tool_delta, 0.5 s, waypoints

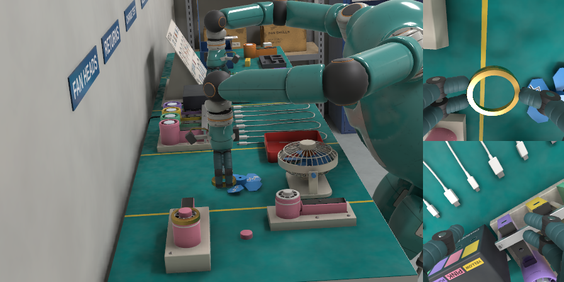R -7 546 1955, 1 100 0, -48 0 -88, 70, tips 0 -44 144, 12 43 145, -12 43 145. L -8 593 1331, -1 100 0, -2 0 100, 52, tips 0 36 133, 12 -34 133, -12 -34 133. Base. Camera 661, -2 34 94, 100 6 0

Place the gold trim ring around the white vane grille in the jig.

R500500500500500500499t500500500i500500500m500500500 L380434463500499500485t500497500i500502499m500503499
